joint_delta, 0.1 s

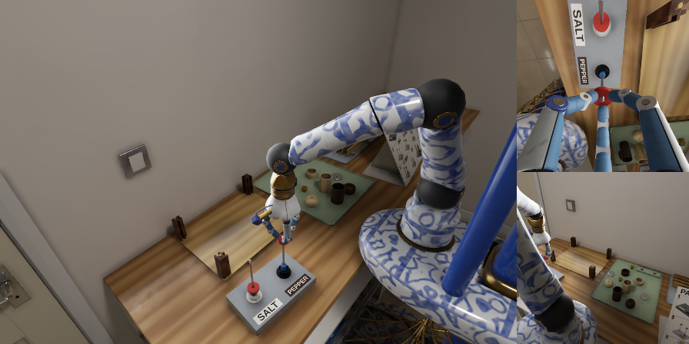R joints -88 26 -46 103 21 60 70, 334 347 196, 1 0 -100, 81 -59 0, 19, tips 0 -17 146, 16 9 146, -15 9 146. Torso joints 573. Base. Camera -47 794 812, 59 -58 -56, -72 -69 -6

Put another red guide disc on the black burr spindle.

R508512509512511478491485t500523487i471484479m529483478 B500500500
